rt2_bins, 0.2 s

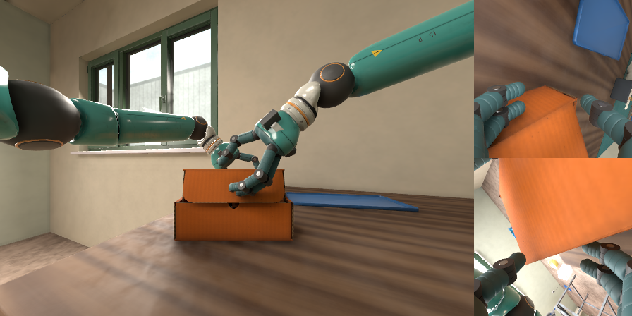R 493 12 131, 14 74 -66, -66 -42 -62, 60, tips 0 -39 146, 12 40 147, -12 38 146. L 656 -43 84, 0 -71 -71, -2 -71 71, 60, tips 0 39 146, 12 -38 146, -12 -38 147. Base. Head 0 0. Camera 183 0 159, 100 0 0, 0 -100 0

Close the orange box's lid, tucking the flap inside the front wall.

0 131 130 127 114 124 139 134 128 128 128 128 128 128 128 128 128 128 128 128 128 128 128 135 128 128 128 128 128 128 128 128 128 128 128 128 128 128
